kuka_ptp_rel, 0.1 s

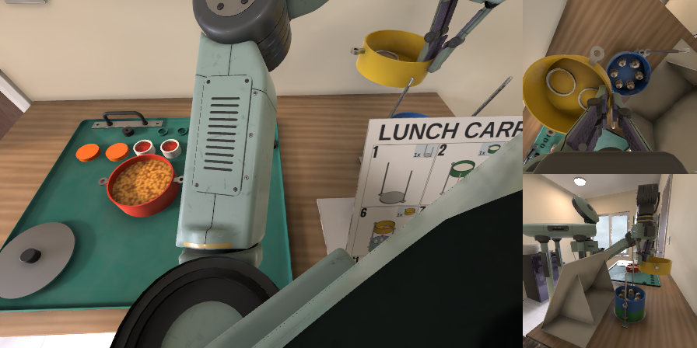R joints 31 120 74 71 63 113 155, 379 -498 233, -1 1 -100, -100 -6 1, 6. Torso joints 618. Base. Head -33 55. Camera 217 -40 437, 48 -31 -82, -54 -84 0

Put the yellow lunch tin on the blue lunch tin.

PTP_REL {A1 1.89, A2 0.10, A3 0.75, A4 -2.23, A5 0.57, A6 0.33, A7 0.59}
GRIP(0.1)
